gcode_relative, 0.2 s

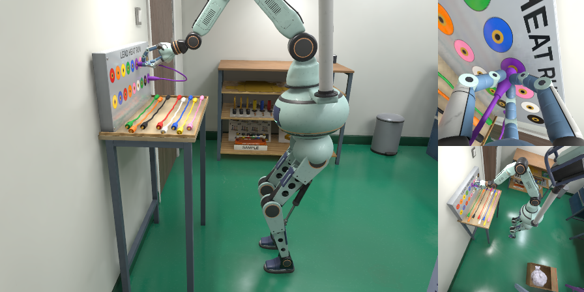R 686 -38 1048, 92 0 -39, 24 -79 56, 11, tips 0 -18 145, 4 3 143, -16 9 146. Base. Camera 273 1530 1245, 4 -93 -36, -100 -4 1

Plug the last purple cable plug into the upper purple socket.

G91 G1 X2.1 Y-0.2 Z-0.3 A0.0 B0.0 C0.0 S11.8
